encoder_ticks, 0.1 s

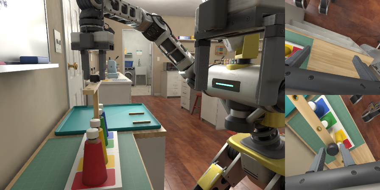R joints 136 7 -131 58 -35 93 154, 507 -88 266, 0 0 -100, -87 49 0, 38. L joints 138 57 -101 108 125 -110 55, 340 253 269, 0 0 -100, 0 100 0, 110. Torso joints 225. Base. Camera 535 459 304, -30 -94 -18, -95 31 0
3598,2125,559,2704,1646,3109,3802,38,3623,2694,900,3272,3469,797,2669,110,225,0,0,2048

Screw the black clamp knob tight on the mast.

3580,2139,604,2703,1605,3124,3600,38,3623,2694,900,3272,3469,796,2669,110,225,0,0,2048
